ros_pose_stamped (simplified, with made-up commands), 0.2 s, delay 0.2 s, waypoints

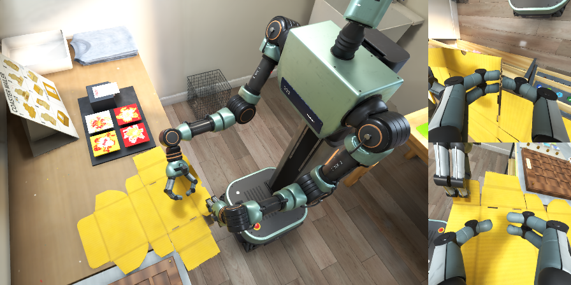R 564 31 73, 8 78 -62, 97 9 23, 21, tips 0 -20 129, 12 19 131, -12 19 131. L 475 105 29, 4 -50 -87, -7 86 -50, 0, tips 0 9 129, 12 -5 130, -12 -5 130. Base. Camera 700 420 1028, -30 -49 -82, -90 43 7
right_pose: {position: {x: 0.5636, y: 0.0306, z: 0.0731}, orientation: {x: -0.568, y: -0.697, z: -0.366, w: 0.242}}
right_gripper: {position: 0.0213}
right_thumb: {thumb_x: 0.0000, thumb_y: -0.0197, thumb_z: 0.1289}
right_index: {index_x: 0.0115, index_y: 0.0187, index_z: 0.1305}
right_middle: {middle_x: -0.0115, middle_y: 0.0187, middle_z: 0.1305}
left_pose: {position: {x: 0.4749, y: 0.1048, z: 0.0288}, orientation: {x: -0.038, y: 0.965, z: -0.258, w: 0.012}}
left_gripper: {position: 0.0000}
left_thumb: {thumb_x: 0.0000, thumb_y: 0.0094, thumb_z: 0.1288}
left_index: {index_x: 0.0115, index_y: -0.0055, index_z: 0.1303}
left_middle: {middle_x: -0.0115, middle_y: -0.0053, middle_z: 0.1300}
base: {forward: 0.0000, left: 0.0000, turn_left: 0.000}

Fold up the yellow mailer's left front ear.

right_pose: {position: {x: 0.5628, y: 0.0317, z: 0.0733}, orientation: {x: -0.569, y: -0.693, z: -0.369, w: 0.245}}
right_gripper: {position: 0.0147}
right_thumb: {thumb_x: 0.0000, thumb_y: -0.0165, thumb_z: 0.1284}
right_index: {index_x: 0.0115, index_y: 0.0156, index_z: 0.1296}
right_middle: {middle_x: -0.0115, middle_y: 0.0156, middle_z: 0.1296}
left_pose: {position: {x: 0.4572, y: 0.1197, z: 0.0286}, orientation: {x: -0.013, y: 0.966, z: -0.259, w: 0.004}}
left_thumb: {thumb_x: 0.0000, thumb_y: -0.0043, thumb_z: 0.1197}
left_index: {index_x: 0.0115, index_y: 0.0058, index_z: 0.1227}
left_middle: {middle_x: -0.0115, middle_y: 0.0048, middle_z: 0.1225}
base: {forward: -0.0003, left: -0.0007, turn_left: 0.000}
